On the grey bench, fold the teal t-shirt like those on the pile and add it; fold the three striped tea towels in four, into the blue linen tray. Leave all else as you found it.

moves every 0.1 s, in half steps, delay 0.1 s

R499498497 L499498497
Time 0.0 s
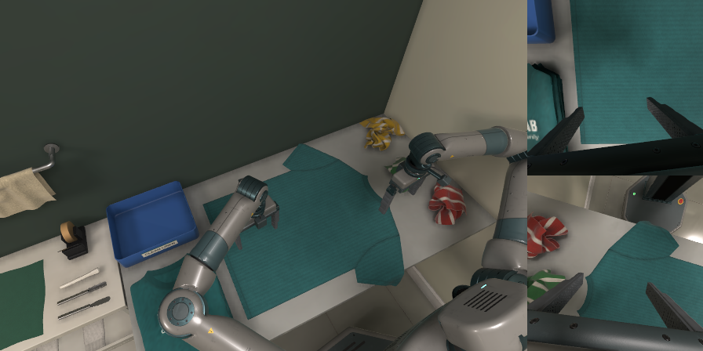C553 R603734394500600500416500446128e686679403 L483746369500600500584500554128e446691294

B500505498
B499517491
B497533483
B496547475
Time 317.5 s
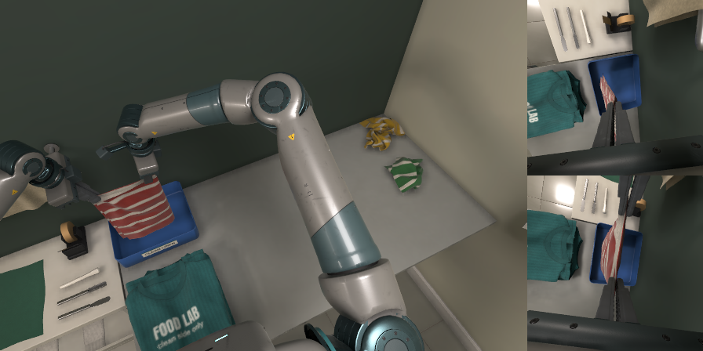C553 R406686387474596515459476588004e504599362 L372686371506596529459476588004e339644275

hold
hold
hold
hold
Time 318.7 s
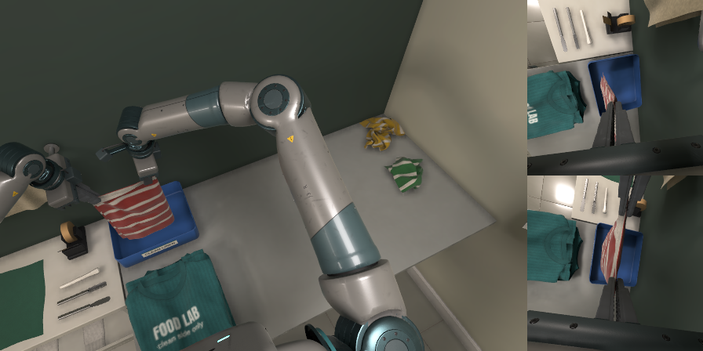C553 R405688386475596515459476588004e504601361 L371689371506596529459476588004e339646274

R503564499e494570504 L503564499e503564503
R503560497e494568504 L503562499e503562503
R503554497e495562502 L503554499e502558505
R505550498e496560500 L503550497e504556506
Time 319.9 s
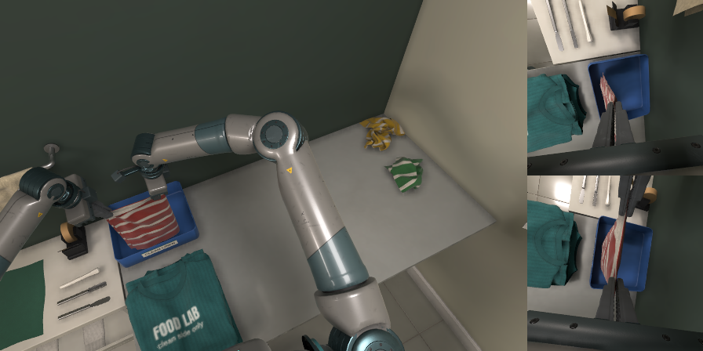C553 R405708386475596515459476588004e504621361 L371708371506596529459476588004e339666274

hold
R504508502 L503508499502500501500
R505516503502500501500 L504516500
R504532506504500502500 L503530503505500503500
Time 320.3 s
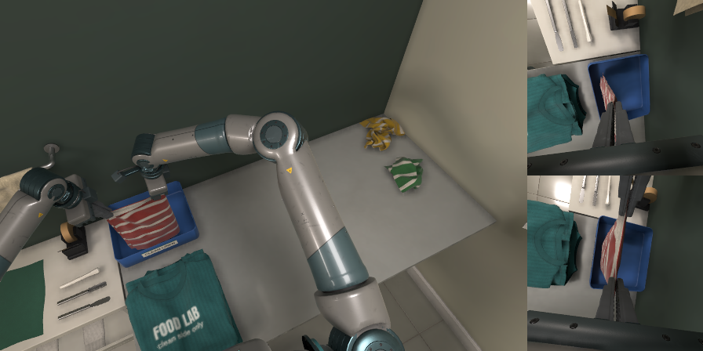C553 R405709386475596515459476588004e504621361 L371709371506596529459476588004e339667274

R503542512505500504500 L502538510506500505500
R500548520506500505500 L499544517506500505500
R496546527506500505500 L496544522506500505500
R494542532507500503500 L493542530507500503500
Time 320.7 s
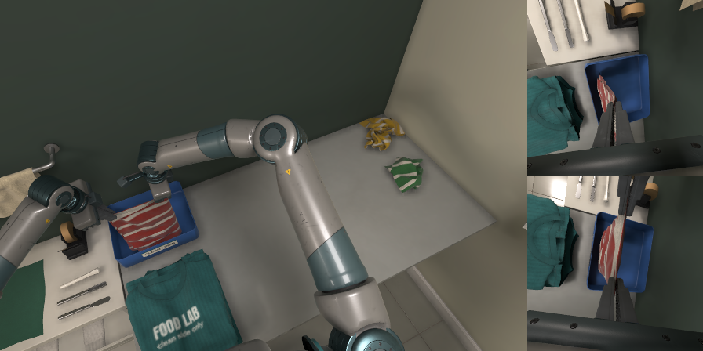C553 R405715388473595517459473587004e503624363 L371715373504595532459473587004e338670274

R491538538507500503500 L490538535507500503500
R488534541507500503500 L486534540507500503500
R487532542507502503500 L484532543507500503500
R485532542507502503500 L484532543
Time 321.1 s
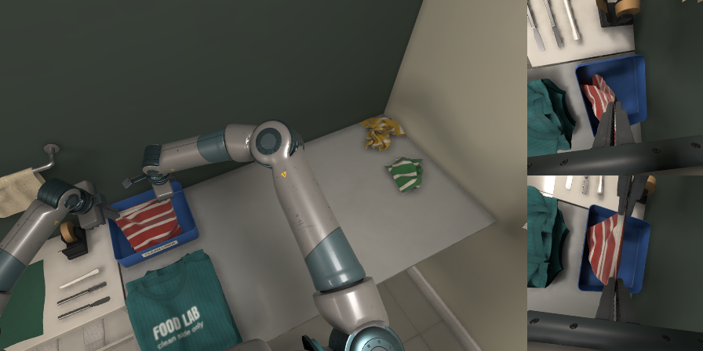C553 R402722395471594520459469586004e502629364 L369722379503594535460469586004e339674275

R485532542507502503500 L484532543507500503500
R485534542507500503500 L483534541506500505500
R485534542507500503500 L483534541506500505500
R486534540507500503500 L484534539507500503500
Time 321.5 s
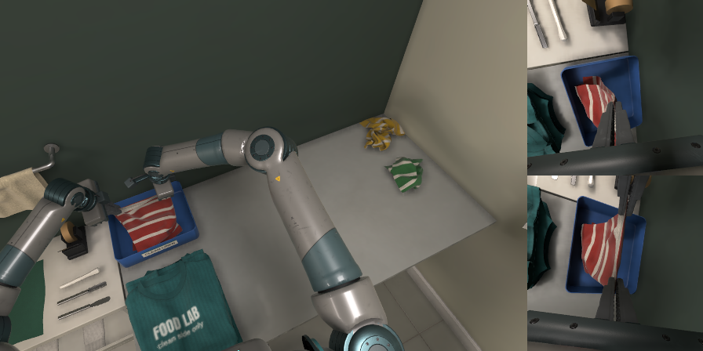C553 R399728402470592523460466585004e498635365 L366728386502592538460465585004e342677278

R486534540507500503500 L484534539507500503500
R486536540507500503500 L484534539507498503500
R484536539507500503500 L482536538507498503500
R484536539507502503500 L482536538507500503500
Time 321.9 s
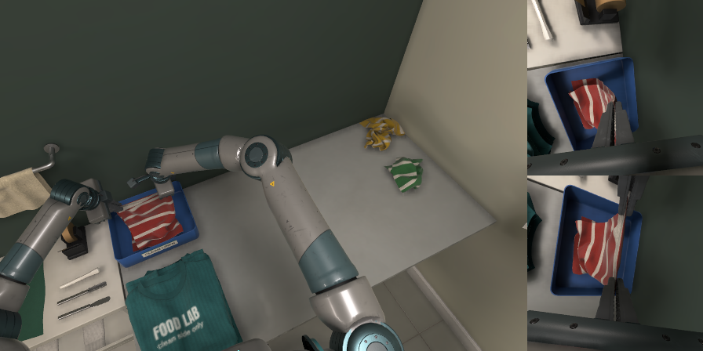C553 R397734408469591526460462584004e495642365 L363734392500591541461462584004e344680281

R484534539507502503500 L482536538506500505500
R484534539507502503500 L484534539506500505500
R486534540507500503500 L484534539506500505500
R484536539506500505500 L485536537507500503500
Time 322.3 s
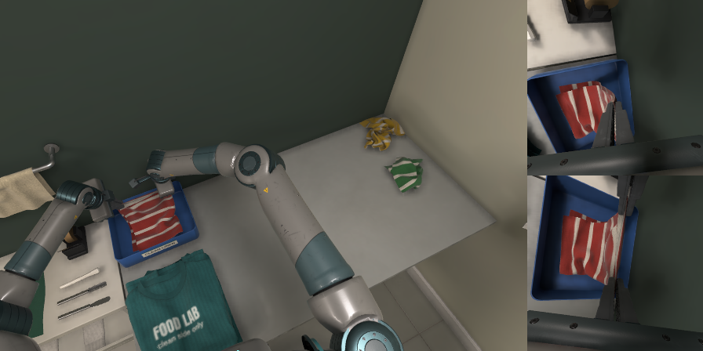C553 R393740415468590530461459583004e491649365 L360740399498590544462459582004e347683284

R484536539506500505500 L485536537507500503500
R485536537507500503500 L483536536507500503500
R488536536507500503500 L485534537
R488530530 L486530531505500504500
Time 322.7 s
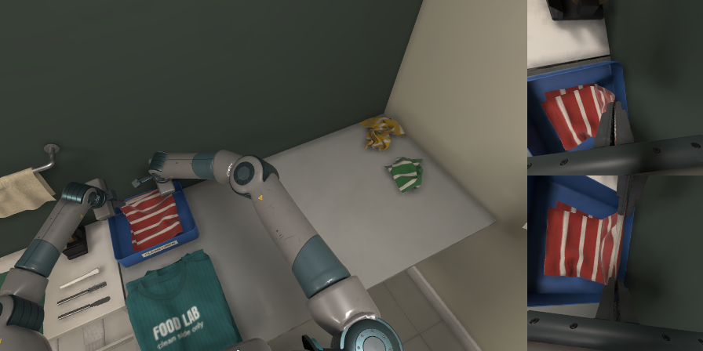C553 R390746421466588532462456581004e487658364 L357746405497588548462455581004e350686287

R493524525505502503500 L491522524
L496512514
hold
L500498500502498501500
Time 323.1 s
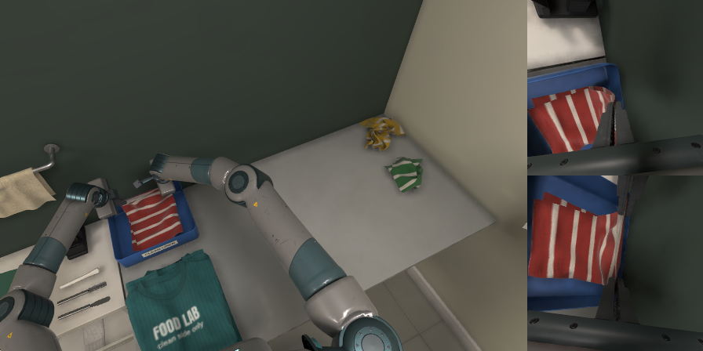C553 R388750425465587534463454580004e484665362 L355750409496587549463454580004e354688291

hold
hold
hold
R507498490 L507498490
R511498481500500500500 L511498481498500499500
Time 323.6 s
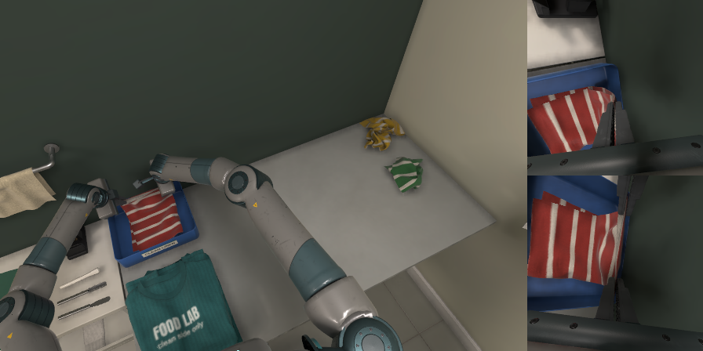C553 R388750425465587534463453580004e483665361 L355750410496587549462453580004e354688291

R518500466498500499500 L518500466
R523502456496500498500e518474508 L523502456496500498500
R527506446494500499500e519474511 L526508448495502497500
R530512445494500499500 L527510446495502497500
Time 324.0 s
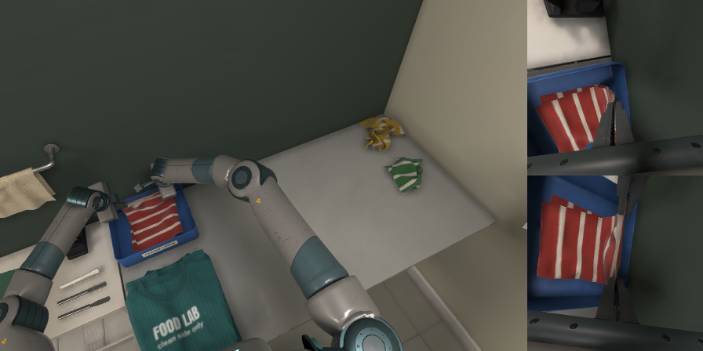C553 R390751420465588534462454581004e486661363 L357751405497588548462454580004e351689287

R530520445493500497500e526496510 L524520447493500497500
R527524451493500497500e521512512 L524522454
R525526452493500497500e517516510 L522528457495500497500
R525532456495500497500 L522532457495500497500
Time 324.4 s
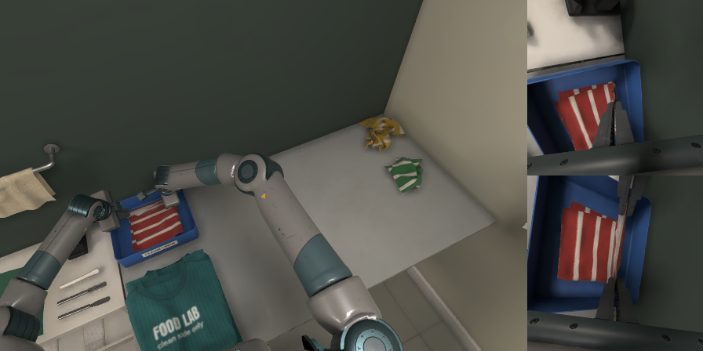C553 R394754412467589530462458582004e490657365 L361754397498589546461457582004e348690282

R523536456495500497500 L520536456493500497500
R522538457495500497500 L519538458493500497500
R521540459493500497500 L520540461493500497500
R522542462493500497500 L520540463492500498500
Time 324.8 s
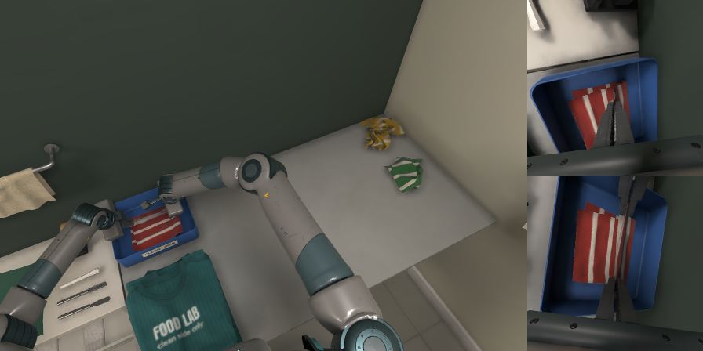C553 R398760405468591527461461583004e492658366 L364760390500591543461461583004e346693279

R521544464493500497500 L519544465492500498500
R520544465493500497500 L515544467492500498500
R517546468e504542502 L513546471495500497500e504518500
R515546472496500498500e507552503 L512546475495500497500e506524496
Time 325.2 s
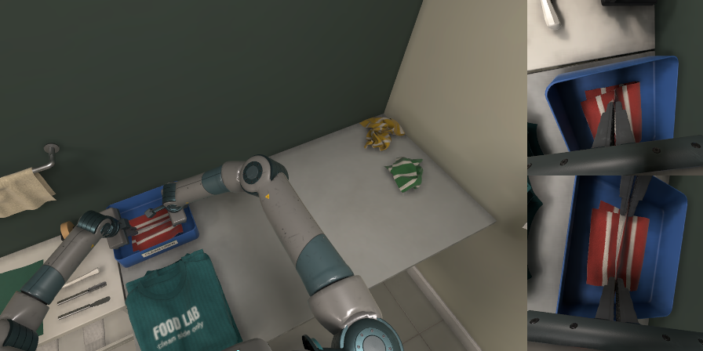C553 R400767400470592524460465585004e493661367 L366767385501592539460465585004e346696276

R513542477496500498500 L509542480
R509532485 L509534486
R507520490
L504508495
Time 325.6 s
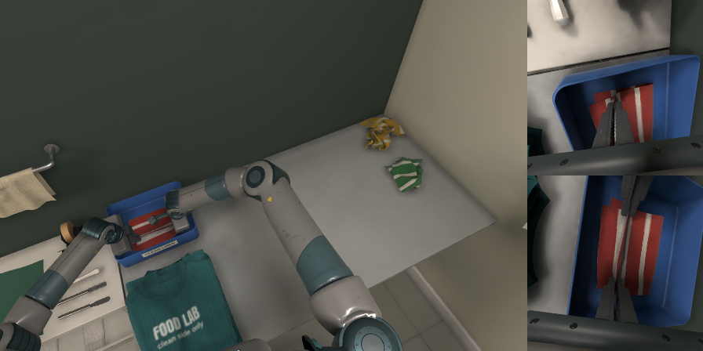C553 R402774397470593522460467585004e494667367 L368774382502593537460467585004e346700275

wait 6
L501496498
hold
hold
R503496497500500500513 L502498496500500500514
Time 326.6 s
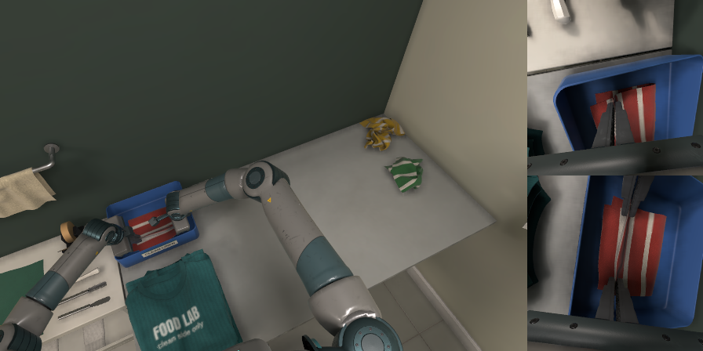C553 R402775396470593522460467585004e494668367 L368775382502593537460467585004e346700275

R504496495500500500521 L503498495500500500522
R506496492 L506496492
R508494488 L507494490
R508488488 L508488488
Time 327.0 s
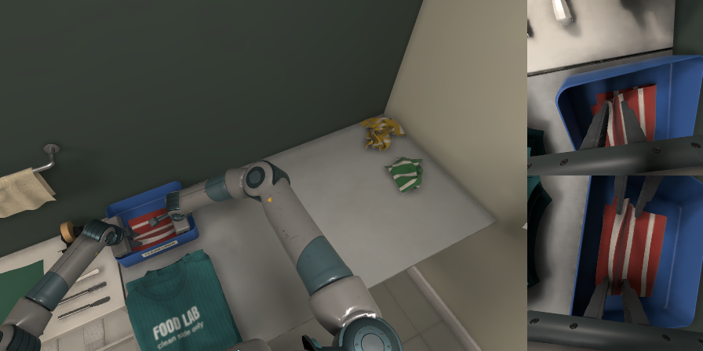C553 R402775396471593522460467585025e494668367 L368775381502593537460467585026e346700274

R508482488 L508482488498500499500
R508472488496500498500 L509472485495500497500
R507462490491502496500 L508462482491500496500
R510444492489502495500 L507444481488500497500
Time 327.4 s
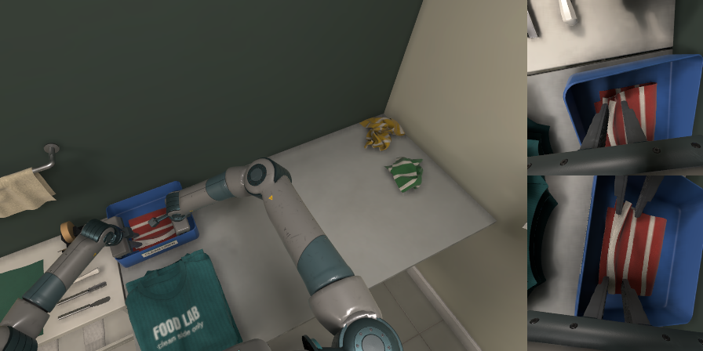C553 R403772394471593521460468586025e495666368 L369772379503593536460468586026e345699273

R512426492490502493504 L504428482487500499503
R515414496494502493500 L499414484
R519408498499502493505 L493410486494500504504
R526410501503502493500 L487408485497498507500
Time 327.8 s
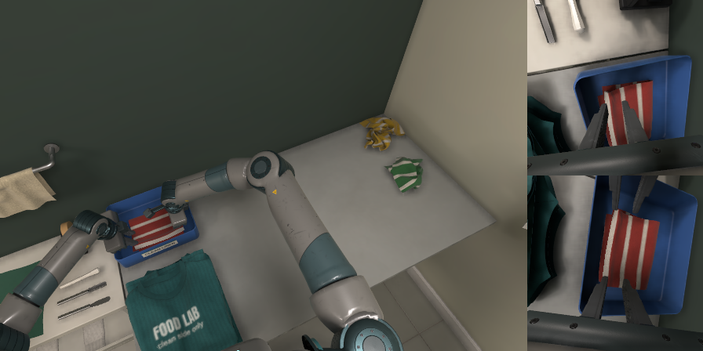C553 R405761393475595517460474588032e497660368 L369761377504595530459474588033e343694274

R533412504505502494503 L487412485498498510503
R544418509507502494500 L486416483499498511500
R554424512508502493503 L486422483499498511500
R563430516510502493500e539438502 L485430480499496511500
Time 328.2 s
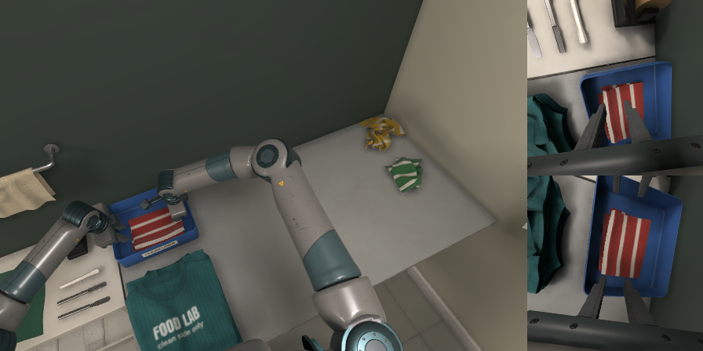C553 R409748394478595520460472587038e501649369 L366748374499596529460473587036e341686274

R567436518510502493500 L485436480500498509504
R561448515507502494500 L487448481500498509500
R551460513 L490460484501498507500
R534478507503502497500
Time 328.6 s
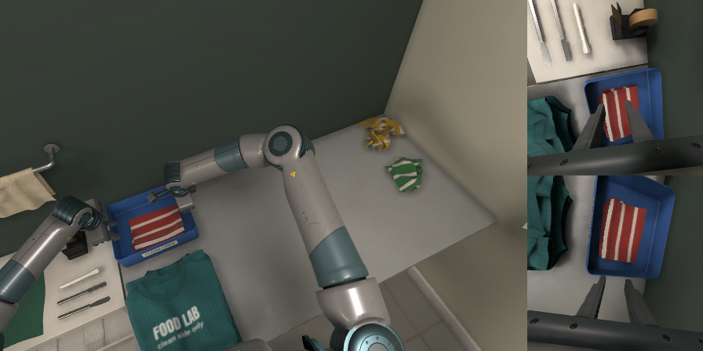C553 R419738397481595525460469586038e508639369 L363738371493595530460470587040e338680272

hold
hold
R503496499500500500500
hold
hold
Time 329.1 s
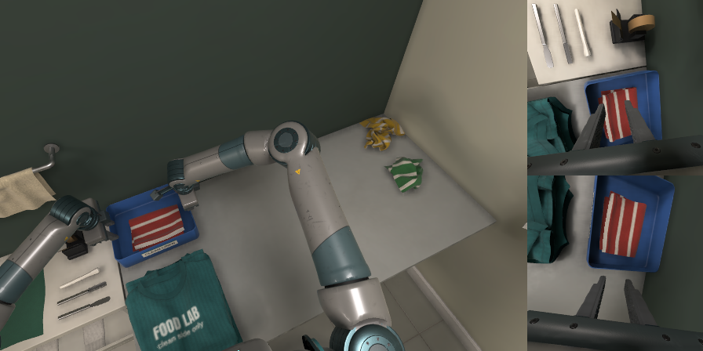C553 R422736398482595526460469586038e511636370 L363736371492595530460470586040e338679271

hold
hold
hold
B500494500
B500484500
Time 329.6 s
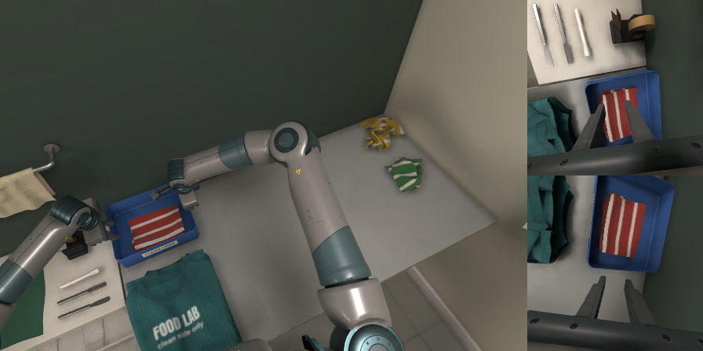C553 R422736398482595526460469586038e512636370 L363736371492595530460470586040e338679271

B500472501
B501461501
L510494502 B501451500
B501443500
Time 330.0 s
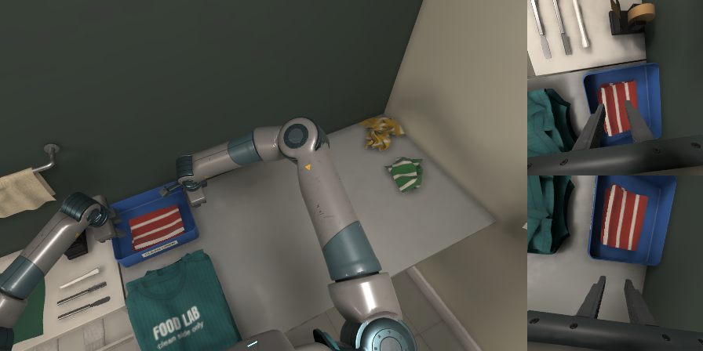C553 R430736402482595526460469586038e521636374 L371736374492595530460470586040e347679276

B500437500
B501433501
B501430501
B501430501
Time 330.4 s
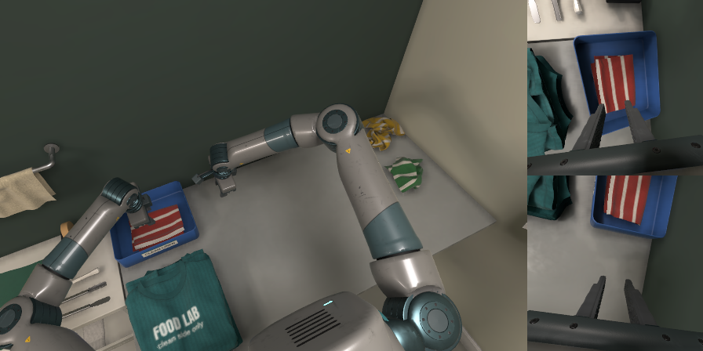C553 R453736413482595526460469586038e543636385 L394736386492595530460470586040e369679286

B500431500
B500436500
B501441500
B501449500
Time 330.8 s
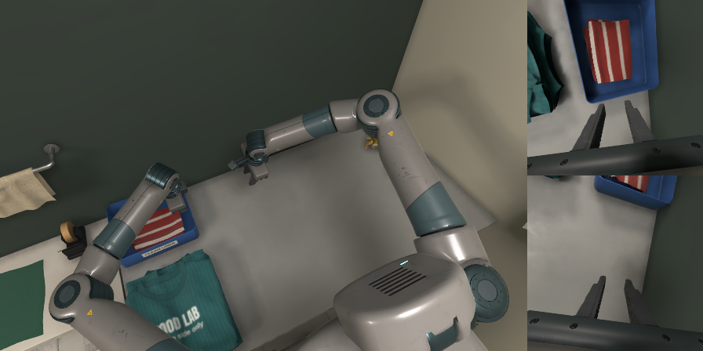C553 R479736425482595526460469586038e568636397 L419736398492595530460470586040e395679298

B501458500
B500469501
B500480501
hold
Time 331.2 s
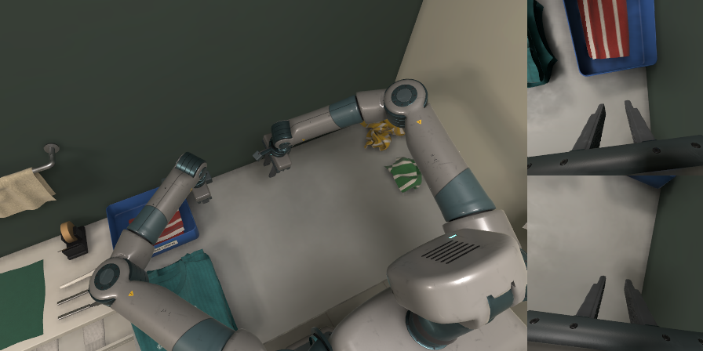C553 R495736433482595525460469586038e584636405 L436736406491595529460470586040e411679306

hold
hold
hold
hold
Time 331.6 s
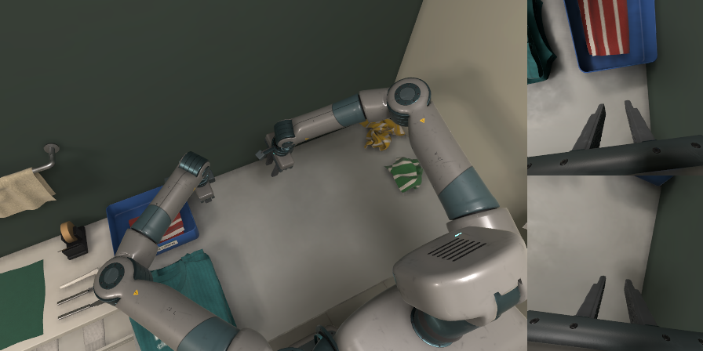C553 R496736433482595526459469586038e586636406 L437736406492595530459470586040e413679306

hold
hold
hold
R501498498
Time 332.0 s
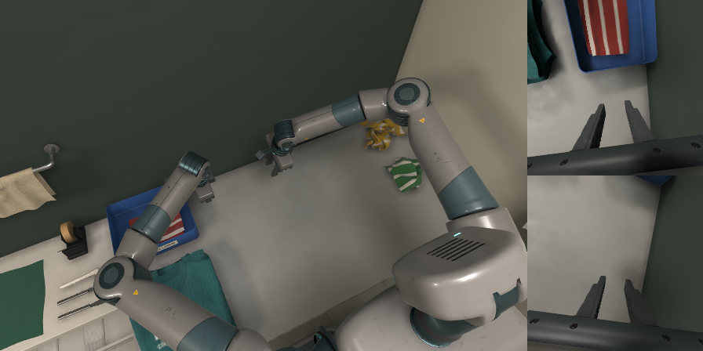C553 R496736434482595526459469586038e586636406 L437736406492595530459470586040e413679307

hold
hold
hold
R517498497503506499500
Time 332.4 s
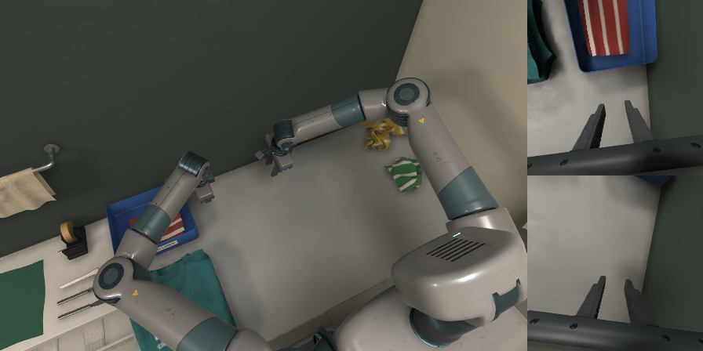C553 R496736434482595526459469586038e586636406 L437736406492595530459470586040e413679307

R535498497503514499500
R558498494506524496500
R578500495508532497500
R591504494511538496500e535490505
